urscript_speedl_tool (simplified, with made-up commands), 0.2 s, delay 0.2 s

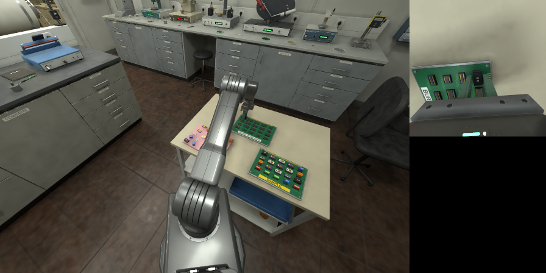R 286 699 819, 0 100 0, 54 0 84, 26. Base. Camera 737, 0 75 66, 100 0 0

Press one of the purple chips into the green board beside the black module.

speedl(in_tool([0.005, -0.007, -0.052, 0.00, 0.00, 0.00]), a=5)
rq_move(196)
set_base([0.000, 0.000, 0.00])
